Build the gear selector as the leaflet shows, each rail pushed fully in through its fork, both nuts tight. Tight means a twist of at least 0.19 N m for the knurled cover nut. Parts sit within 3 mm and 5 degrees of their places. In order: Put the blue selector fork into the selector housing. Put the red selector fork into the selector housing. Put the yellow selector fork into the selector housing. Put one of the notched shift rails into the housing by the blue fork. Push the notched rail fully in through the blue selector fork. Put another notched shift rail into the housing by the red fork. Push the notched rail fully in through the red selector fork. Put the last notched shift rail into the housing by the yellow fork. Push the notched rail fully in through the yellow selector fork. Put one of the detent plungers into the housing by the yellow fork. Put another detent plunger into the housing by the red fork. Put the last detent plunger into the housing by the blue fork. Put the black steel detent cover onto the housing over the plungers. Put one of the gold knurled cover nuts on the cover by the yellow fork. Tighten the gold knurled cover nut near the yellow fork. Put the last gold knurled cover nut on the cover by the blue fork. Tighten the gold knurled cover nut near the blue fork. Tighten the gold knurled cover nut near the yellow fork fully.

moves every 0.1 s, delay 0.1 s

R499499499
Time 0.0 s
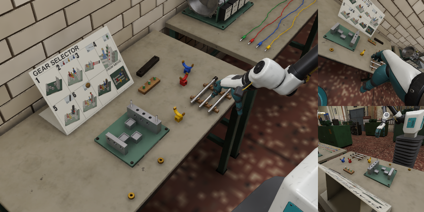C546 R557708453499600500435500576096t515488623i521606624m504606625r487607622l472604602e633605428

hold
R499497500
R500495503502500501500
R501493506503500502500
R502492509503501502500
R503490513504501502500
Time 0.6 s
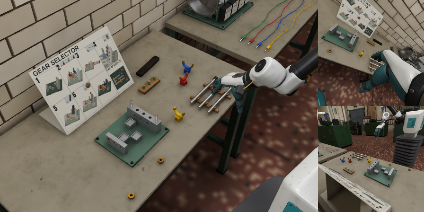C546 R558706456497600503435496576096t515488623i521606624m504606625r487607622l472604602e636606428

R504488515505501502500
R505486517506502503500
R507485519506502503500
R509484521506502503500
R511484523507503503500
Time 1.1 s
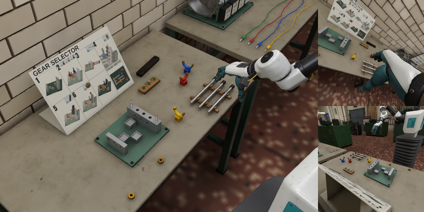C546 R561700466492599512438486577096t515488623i521606624m504606625r487607622l472604602e648613430

R514485524507504503500
R516486525507504502500
R518488525506504502500
R520490524506505501500
R521492523505505501500
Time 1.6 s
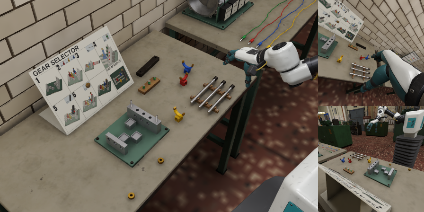C546 R570694480489597524444474579096t515488623i521606624m504606625r487607622l472604602e664628432

R522495521504505500500
R523498520503505500500
R523502518502505499500
R522506516501505498500
R520510513500504498500
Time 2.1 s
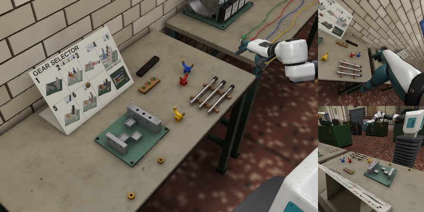C546 R582694490492595529451471582096t515488623i521606624m504606625r487607622l472604602e676651433

R518513511498503498500
R515516508497502498500
R512518505496501497500
R508520502495500497500
R505521500494499497500e490547498
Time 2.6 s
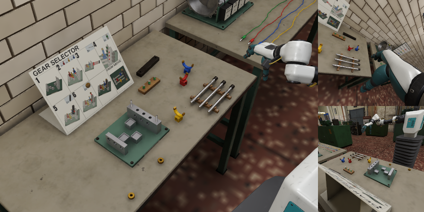C546 R590703494496597523453478585096t515488623i521606624m504606625r487607622l472604602e677678432

R501521498494498498500e488548497
R498521496494497498500e484546497
R495520494494496498500
R493519492494495498500
R491518492494495498500
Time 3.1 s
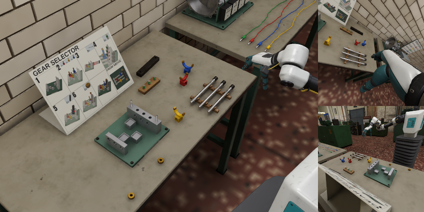C546 R590714492499599512447489584096t515488623i521606624m504606625r487607622l472604602e670700431

R490516492495494498500
R489514491495494499500
R489512491495494499500
R489510492496495500500
R490508493497496500500
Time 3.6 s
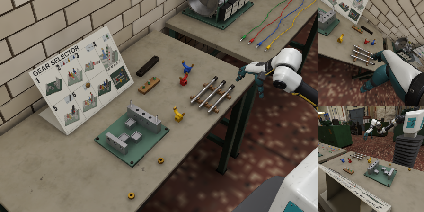C546 R585722487500600503438497579096t515488623i521606624m504606625r487607622l472604602e660714429

R492506493497496500500
R493503494498497500500
R495502496499498500500
hold
hold
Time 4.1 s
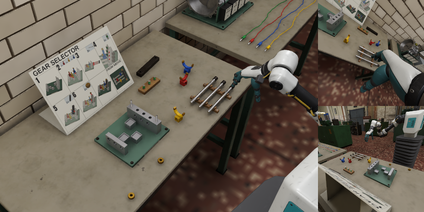C546 R583725485500600500435500576096t515488623i521606624m504606625r487607622l472604602e656718428

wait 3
R498497498
hold
hold
R498498499
hold
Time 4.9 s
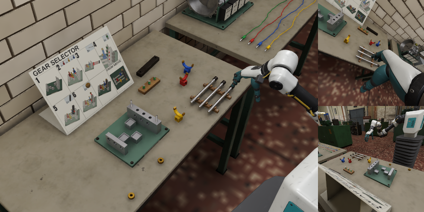C546 R582724485499600500435500576096t515488623i521606624m504606625r487607622l472604602e655718428

hold
hold
Ri498500500m500487500r500495501
Ri496500500m500461491r500472499l501485506
Ri495500500m501444468r501440477l505454502
Rm502455454r502442452l507437477
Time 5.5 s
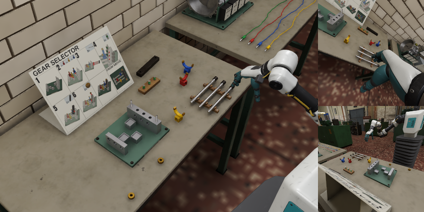C546 R582724485499600500435500576088t515488623i518605624m504577621r487586622l473594607e655718428

Ri498500500m502478461r505468448l506454454
Rm501495480r502494469l504483458
Rr500500490l501500481
Rr500500498l500502495
Rr500500499l501500498 B501498502
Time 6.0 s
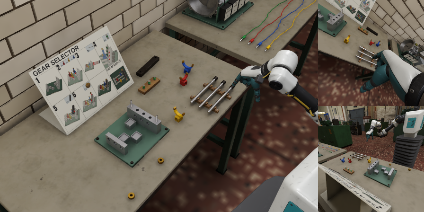C546 R582724485500600500435500576072t515488623i515605624m506544575r490540568l479539562e655718428

Rr500500499 B506489512
Rl500500498 B513475527
B519462540
B524455548
B526453550
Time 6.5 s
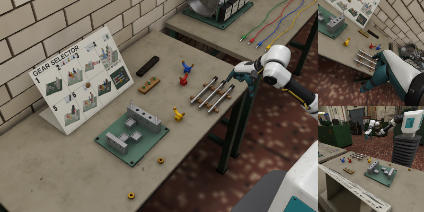C546 R574724496500600501428499570072t515488623i515606624m506544575r490540566l478539559e651718451

B523456547
B518465538
B511478524
B505490511
B503491510
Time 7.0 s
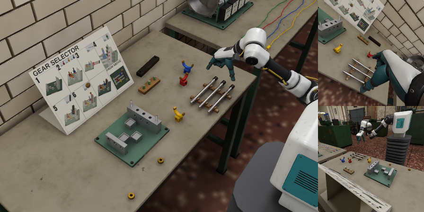C546 R560725514500600499419500559072t515488623i515606624m506544575r490540566l478539559e643719474

B504481519
B507468531
B510458539
B512453544
B512454544
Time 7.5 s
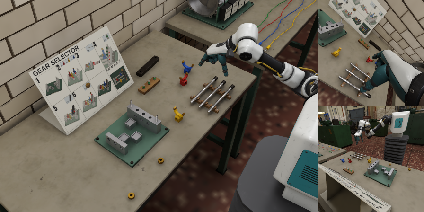C546 R552724523500600500414499551072t515488623i515606624m506544575r490540566l478539559e639717496

R497498496 B511459540
B509467533
B505479521
B502490509
hold
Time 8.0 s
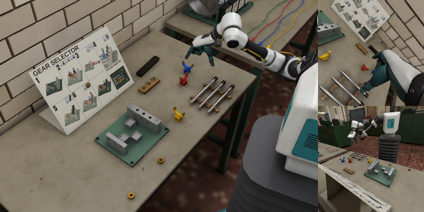C546 R540725534500600499408500540072t515488623i515606624m506544575r490540566l478539559e630719513

hold
hold
hold
hold
hold
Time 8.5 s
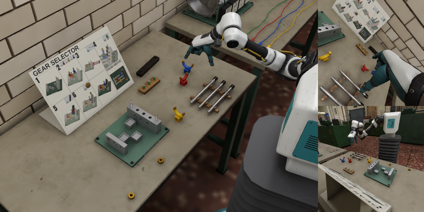C546 R541724533500600500408500540072t515488623i515606624m506544575r490540566l478539559e631718514

hold
hold
R498502504500501500500t500505501i500495501
R497507512t500512501i500489501
R496515523500503500500t500508501i500492501
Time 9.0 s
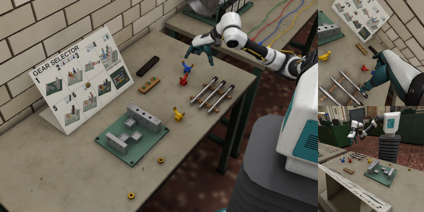C546 R540725535500600500409500541067t515491624i515602625m506544575r490540566l478539559e631718514

R494521532501504500500t500506500i500493500
R493526540501505500500
R492528543501505500500t500512501i500487501m500500498r500500498l501500499
R492528544501505500500t500502500i500498500m500500499r500500499l501500500
R493529544501506500500t500501500i500502500
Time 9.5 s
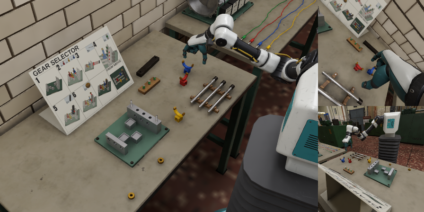C546 R537738554500600500412500547046t515504625i515587626m506544574r490540565l479539559e624722511

R493527541501505500500m500500501r500500501l500500501
R494524538501505500500t500499500
R495517528501504501500
R497511518
R499504508501501500500
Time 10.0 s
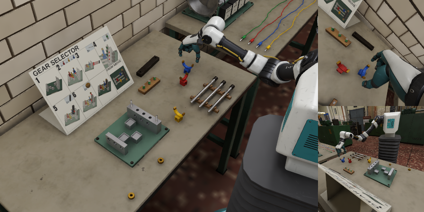C546 R534751572500600499416500554051t515502625i515592625m506544574r490540566l479539560e614722510

hold
hold
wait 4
R501498499
hold
hold
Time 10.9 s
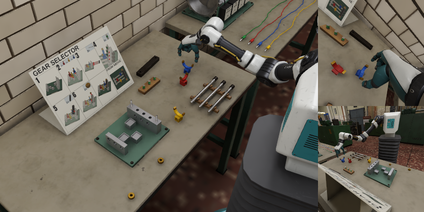C546 R534752574500600500416500554051t515502625i515592625m506544574r490540566l479539560e613722510

R501500498
R501503498
R501508498500501500500
R501512498
R501513497
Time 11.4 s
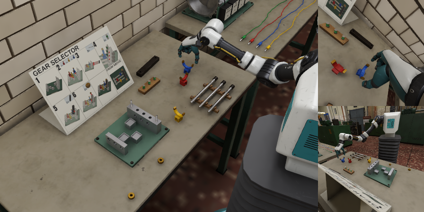C546 R534755574500600500416500555051t515502625i515592625m506544574r490540566l479539560e613723509

R501512498
R501508499
R501504499
hold
hold
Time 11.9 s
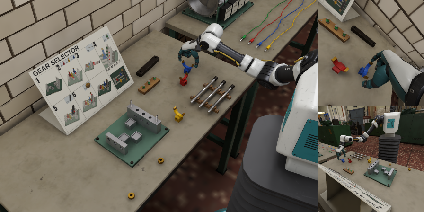C546 R534760573500600500416500555051t515502625i515592625m506544574r490540566l479539560e613725508

hold
Rt500504500i500495500
hold
Rt500504500i500495500
Rt500504500i500495500
Ri500495500
Rt500503500i500495500
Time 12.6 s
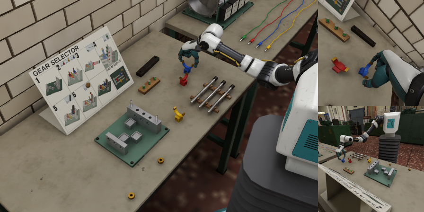C546 R534760573500600500416500555042t515507625i515584625m506544574r490540566l479539560e613725508

Rt500503500i500495500
Rt500503500i499500500
Rt500504500i500496500r500500499
Rt501512499i501487499m500500497r500500497l500500498
Rt501519498i502478497l501500497
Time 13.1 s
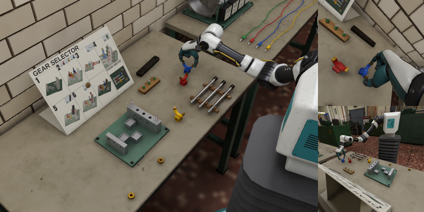C546 R534760573500600500416500555038t515510625i515582626m506544574r490540566l479539560e613725508

Rt501521498i502478497m500500497r500500497
R500496498t501523497i502477496m500500497r500500497l501501497
R500493498m500500497r500500497
R498487497500501501500m500500497r500500497l500500498
R496478494500502501500m500500497r500500497l500500498
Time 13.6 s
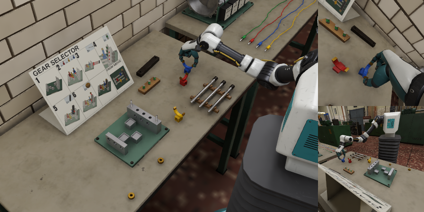C546 R534758573500600500417500555037t515510625i515580626m506544569r491540561l479540555e613724508

R492468489500503500500
R488460484501505499500m500500497r500501498l500501498
R484455480500506500500
R482453478500507500500m500500497r499501498l500501498
R483454479500507500500
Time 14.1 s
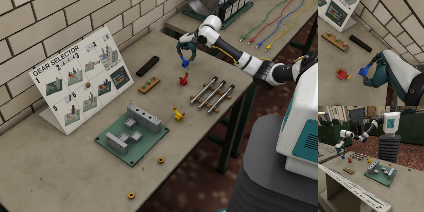C546 R527739566500600500422500563037t515510625i515580626m506544564r490541557l479541552e605723507

R484456479500506500500
R487463482500505500500m500501499r500502499l500501499
R491474487500504499500
R495485493
R498493497
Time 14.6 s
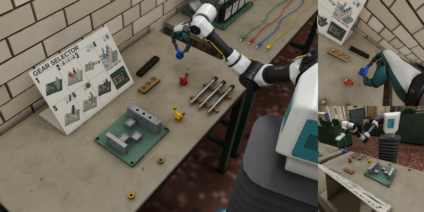C546 R522724559500600500427500569037t515510625i515580626m506545563r490542556l478542551e592721503

hold
hold
hold
B500501501
B500509510
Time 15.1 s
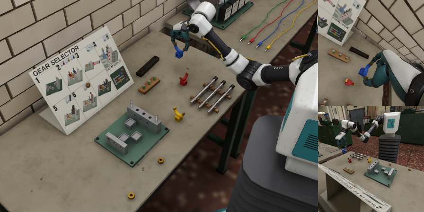C546 R521723558501600500427500569037t515510625i515580626m506545562r490543556l478542551e591721503

R500497498 B499523527
B497537544
R497494491501500500500 B496547555
B496552560
R502498498 B496549557
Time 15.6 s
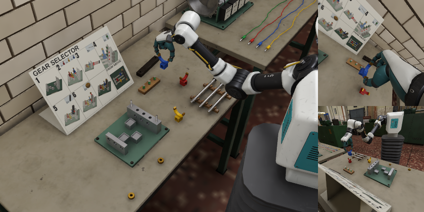C546 R495723527500600500418500558037t515510625i515580626m506545562r490543556l478542551e569721479

B497540547
B498525531
B499510513
hold
hold
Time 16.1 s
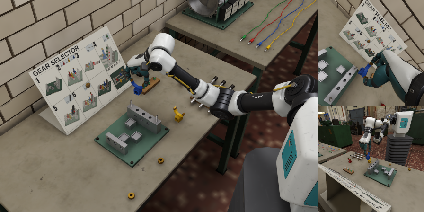C546 R477723498500600501412500547037t515510625i515580626m506545562r490543556l478542551e560721465

hold
hold
hold
hold
hold
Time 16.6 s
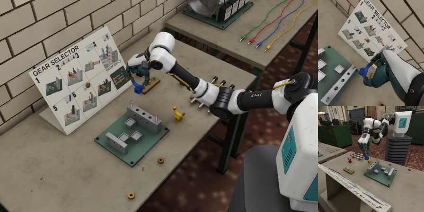C546 R477723499500600500412500547037t515510625i515580626m506545562r490543556l478542551e559721464

hold
hold
hold
R498500491500502500500
R494503484500504500500
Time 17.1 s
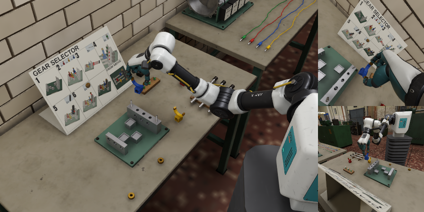C546 R477723499500600500412500548037t515510625i515580626m506545562r490543556l478542551e559721464

R489510475500506500500
R486518468500508500500
R485529467500509500500
R487535471501508500500
R491535478501505500500
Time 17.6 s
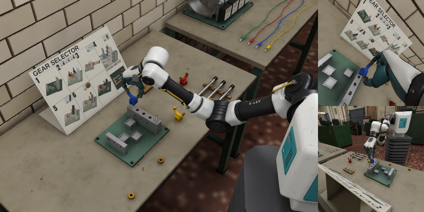C546 R471733486500600500419500558037t515510625i515580626m506545562r490543556l478542551e554727446

R495531485500503501500
R498521492500502501500
R499511495
hold
R500499498
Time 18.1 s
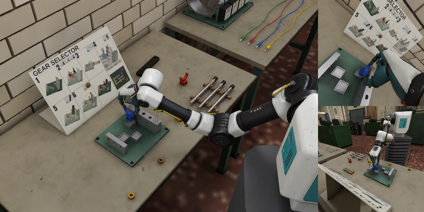C546 R468746481500600500421500562037t515510625i515580626m506545562r490543556l478542551e556731440

R501498499
hold
hold
R501499499499501500500
R501500499499501499500
R500502499498501499500
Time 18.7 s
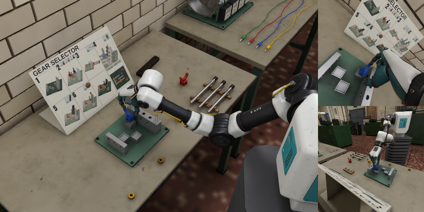C546 R468746481500600499422500562037t515510625i515580626m506545562r490543556l478542551e556731441

R500504498498501499500
R501505498
R501505498
R501504499
hold
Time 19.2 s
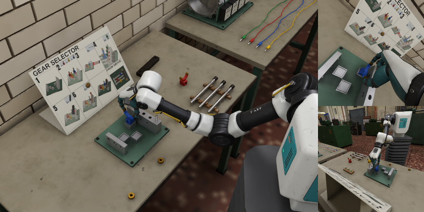C546 R468749480501600497422503563037t515510625i515580626m506545562r490543556l478542551e556731441

R501500499
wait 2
Rt500512499i501488499
Rt500499500i500499500
Rt500498500i500502500
Rt500496500i500504500
Rt500493500i500509500m500499503r500499502l500499501
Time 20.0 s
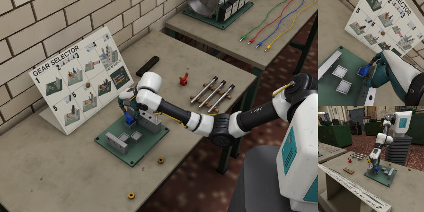C546 R468750480501600497422503563041t515507625i515583626m506545562r490543556l478542551e556731441

Rm500499507r500497503l501497503
Rt500498500m500498507r500498506l500499504
Ri500501500m500499507r500499504l500499503
R501496499m500500505r500500503l501499506
R501494499t500501500r500500502
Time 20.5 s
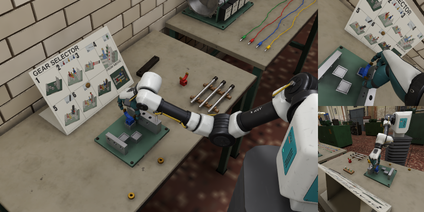C546 R468750480501600497422503563049t515503625i515590626m506543572r490540562l478539556e556731441

R501490499r500500502
R501485499501500501500m500500501r500500502l500500501
R501483499502500501500r500500502
R501485498502500501500r500500502
R500491498
